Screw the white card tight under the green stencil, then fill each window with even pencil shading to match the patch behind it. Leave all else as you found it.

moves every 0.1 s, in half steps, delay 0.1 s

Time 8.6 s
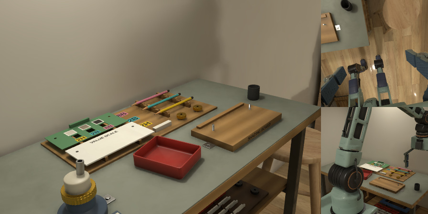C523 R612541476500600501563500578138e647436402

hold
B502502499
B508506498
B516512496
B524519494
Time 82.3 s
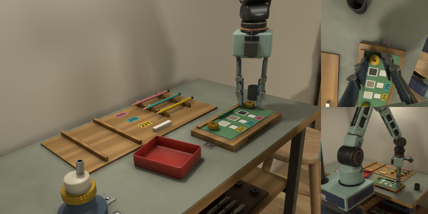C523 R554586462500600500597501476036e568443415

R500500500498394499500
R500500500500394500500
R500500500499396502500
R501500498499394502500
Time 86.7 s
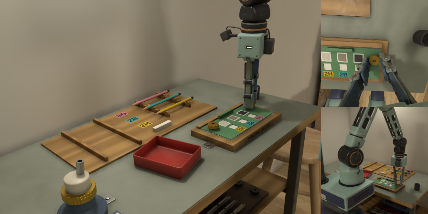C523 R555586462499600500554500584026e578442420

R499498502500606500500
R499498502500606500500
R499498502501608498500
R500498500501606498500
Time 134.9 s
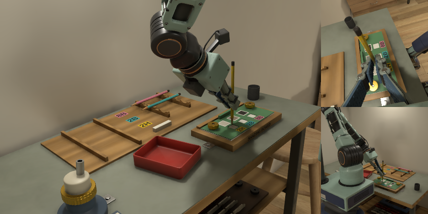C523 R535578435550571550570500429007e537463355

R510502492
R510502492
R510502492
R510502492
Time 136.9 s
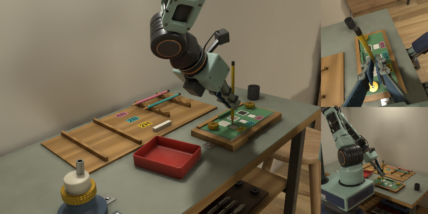C523 R536578436551570550570499429007e537463355

R491502492
R491502492
R491502492
R491502492
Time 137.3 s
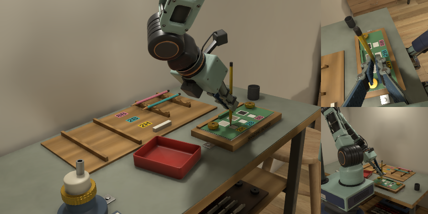C523 R534578434551570550570500429007e537464354

R490502494
R490502494
R491502495
R499498497
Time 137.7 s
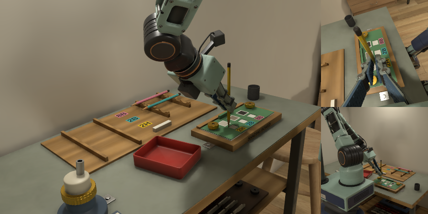C523 R533578432551570550570500429007e537464353

R507492504
R517486510
R521486515
R515492511
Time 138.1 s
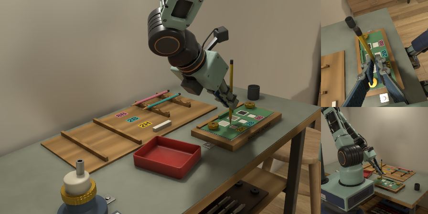C523 R535576434550571550570500429007e539462354

hold
hold
hold
R494478506498500503500
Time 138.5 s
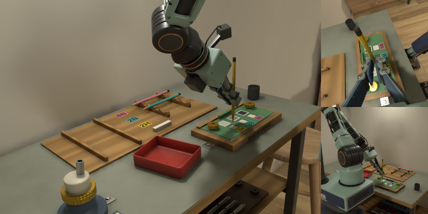C523 R536575435550571550570500429007e539461354

R487460514493500508500
R480468523481500517500
R469486533470500527500
R462496538466500534500
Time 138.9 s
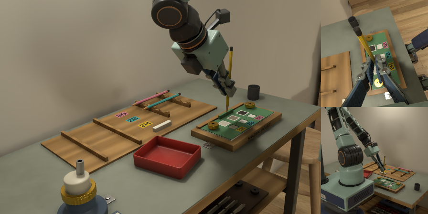C523 R532569438543579543571500429007e544454360

R461502540467500536500
R461506540467500536500
R462506538466500534500
R460508537466500534500
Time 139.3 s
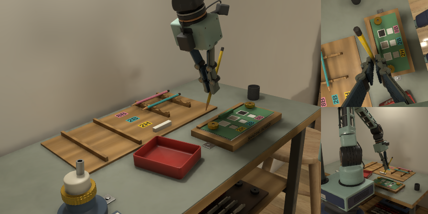C523 R524569447521596520570500429007e552445380

R460510537467500536500
R462512538467500536500
R462512538466500538500
R463516536465502535500
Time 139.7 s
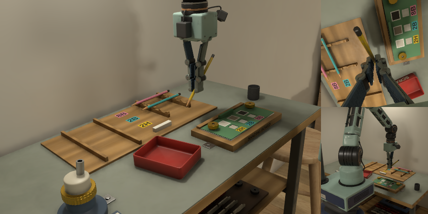C523 R516571455496600496571500429007e556444400

R463518536465502535500
R462522533465500535500
R463524532465500535500
R466528531465500535500
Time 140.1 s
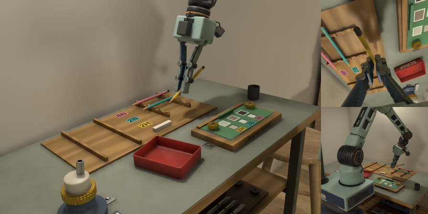C523 R507575464471591471570500429007e556452421

R468534530467500536500
R474544524473502531500
R478552517479502520500
R486548508489500510500
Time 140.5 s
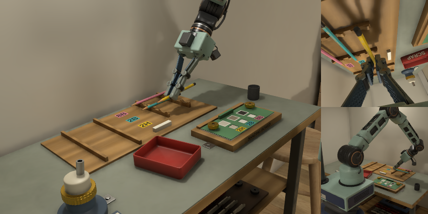C523 R501583470452574453570500429007e558468443

R495542501
R500528500
R501518498
R501510498
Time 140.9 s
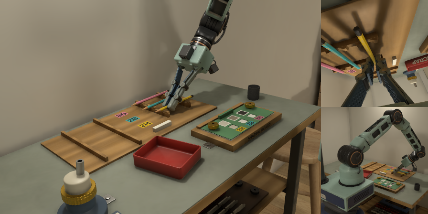C523 R500590471450571450570500429007e558477449

hold
hold
R500500500500500500515
hold
hold
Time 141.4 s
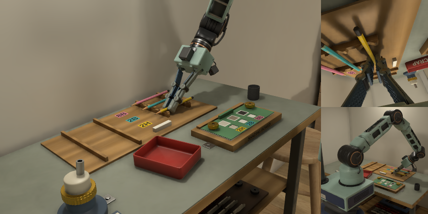C523 R500591471450571451570500429007e557477449

hold
R501498503
R506484513
R512470528500500500508
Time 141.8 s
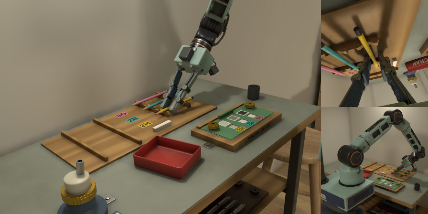C523 R500591471450571450570500429022e557477449

R500464551
R481468565
R469484554
R469500529
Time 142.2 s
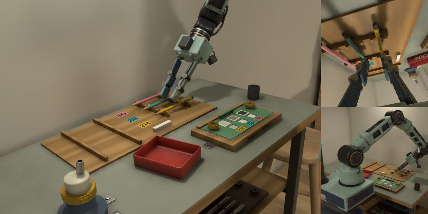C523 R499584481450571451570500429030e559479451

R480504511499500502500
hold
hold
hold
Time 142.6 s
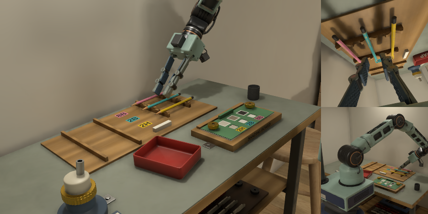C523 R495584485450571450571500429030e557484453

R491512492500500500490
R482524483
R480528479
R484524484
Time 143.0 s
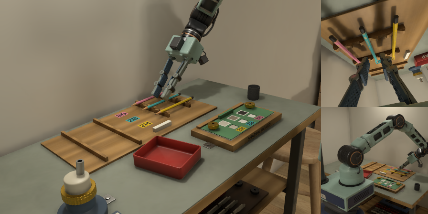C523 R493587483450570450571500429024e556485453

R488518488
R492512490500502500500
R494506494
hold
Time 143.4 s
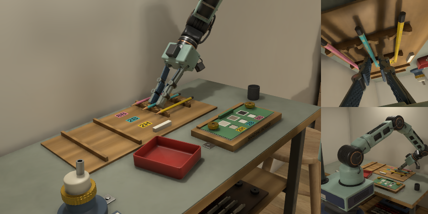C523 R491591480450571450570500429020e555486453

hold
R502500501500500500480
hold
hold
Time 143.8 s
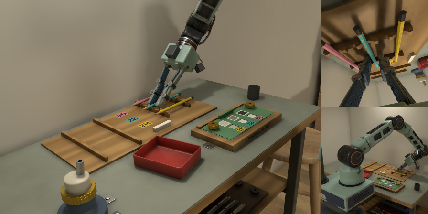C523 R490591480450571450570500429017e554486453

hold
hold
hold
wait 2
R501472498503500499500
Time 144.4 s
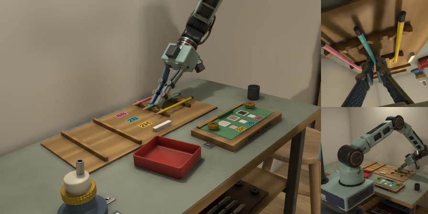C523 R490591480450571450570500429007e554486453

R505444496506500494500
R516434488518498481500e484422440
R528440479528498468500
R539450469533500464500
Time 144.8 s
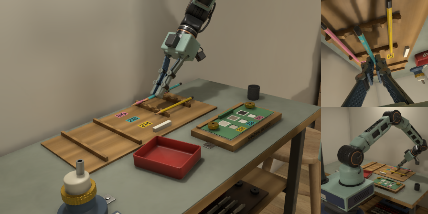C523 R492582479454577455570500429007e554476446

R551460465536500463500
R557470462536498463500
R560476456537498461500
R560482456535500460500
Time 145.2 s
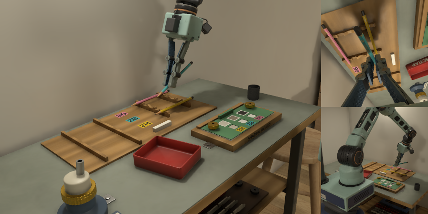C523 R502572472476595478570501429007e552456423

R561486455535500460500
R563490456535500460500
R562492457537498461500
R562494457538498459500
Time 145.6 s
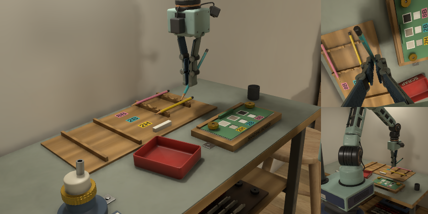C523 R515569462503600504570500429007e552447400

R561498455537500461500
R561502455537500461500
R562502457537500461500e457542387
R562506457538500459500e450558383
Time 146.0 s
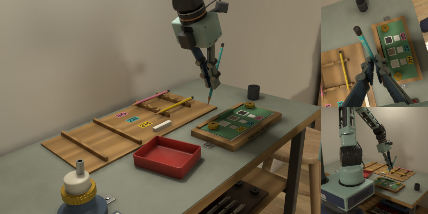C523 R528569452529591530571501429007e548447379

R557512457536500463500e452568391
R548526465523500476500e465558424
R537534473509502489500
R521524487502502497500
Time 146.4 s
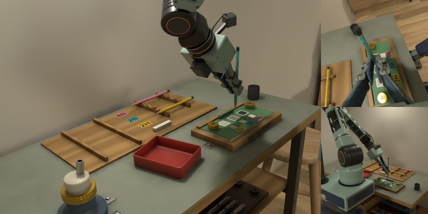C523 R540572443549572550571501430007e540460356

R506510494
hold
hold
hold
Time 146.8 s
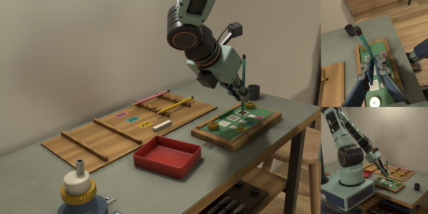C523 R543575441550571550570500429007e538462354

R499502502
hold
R499506502
R500508500
R502508501
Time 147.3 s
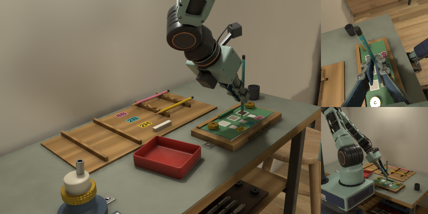C523 R543576442550571550570500429007e538462355

hold
R500504500
R498504499
R500504500
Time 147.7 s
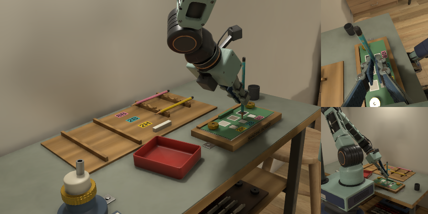C523 R543577442550571550570500429007e537463355

R500504500
R500500500
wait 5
R501500503
R501502505
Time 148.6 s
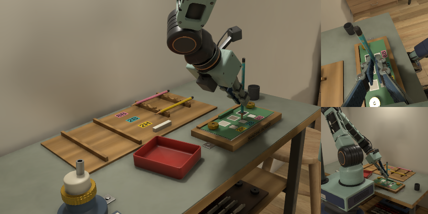C523 R543578442550571550570500429007e537463355

R500502507
R500502507
hold
R504502500
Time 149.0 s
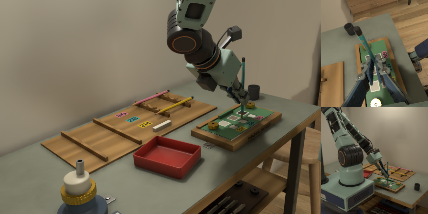C523 R543578443550571550570500429007e536464356

R507502495
R510502492
R511502490
R510502492
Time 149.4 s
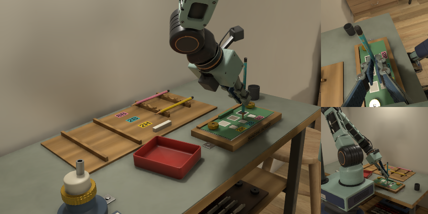C523 R544578442550571550571501429007e537463355

R510502492
R510502492
R511502490
R510502492
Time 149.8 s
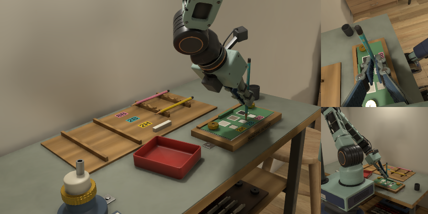C523 R546578440550571550570501429007e538463354

R501502494
R494502494
R491502492
R491502492
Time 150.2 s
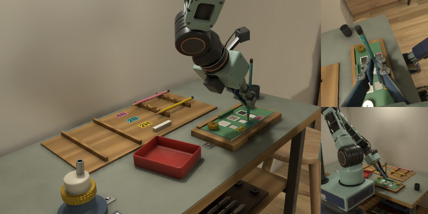C523 R546578439550570550570500429007e538463353

R491502492
R491502492
R491502492
R492502493
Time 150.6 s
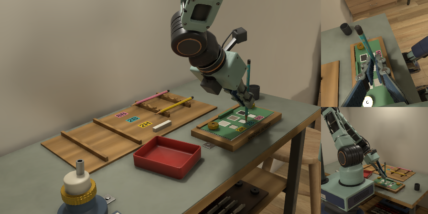C523 R544578437551570550570500429007e539463352

R492502490
R492502493
R494502499
R495502504
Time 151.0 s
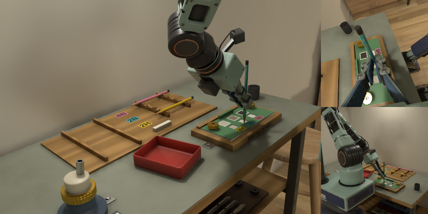C523 R543578436551570550570500429007e539463351

R492502507
R490502508
R490502508
R490502508
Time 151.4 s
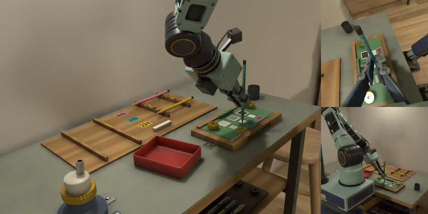C523 R542578437551570550570500429007e538464352

R490502508
R490502508
R490502508
R490502508
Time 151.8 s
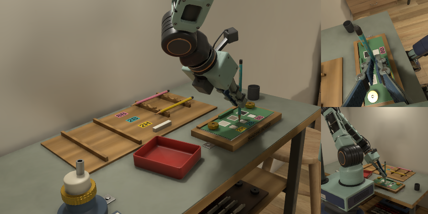C523 R540578439551570550570500429007e537464353

R498502503
R505502499
R507502495
R510502492
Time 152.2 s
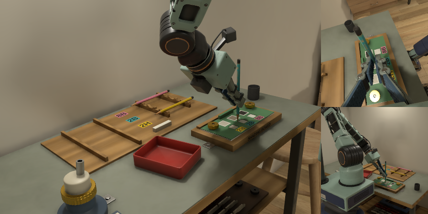C523 R540578439550571550570500429007e537464354

R510502492
R510502492
hold
hold
